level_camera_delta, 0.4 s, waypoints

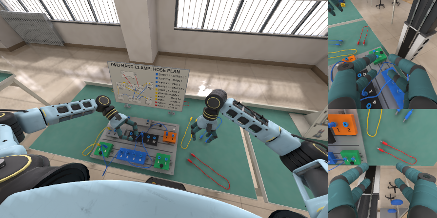R 186 528 216, -6 95 -29, 98 1 -18, 51, tips 18 -34 131, 19 34 131, -19 34 131, -19 -34 131. L -164 538 225, 66 53 -53, -63 0 -78, 22, tips 18 19 131, 19 -19 131, -19 -19 131, -19 19 131. Base. Camera 766, 0 80 59, 100 1 0

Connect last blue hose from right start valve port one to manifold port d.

R494500503500500499499t500500500i500500500m500500500r500500500 L494502503500500500500t500501500i500500499m500501500r500499500 B500501500
